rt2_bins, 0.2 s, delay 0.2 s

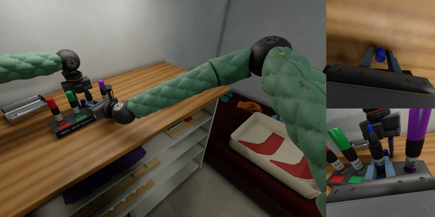R 700 311 56, 53 83 -17, 84 -54 1, 20. L 763 379 17, 0 0 -100, 61 -79 0, 36. Base. Camera 149 3 436, 80 -1 -59, -1 -100 0

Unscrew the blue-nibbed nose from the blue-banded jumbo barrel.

0 128 128 128 128 128 128 254 128 128 142 128 128 127 171 128 128 128
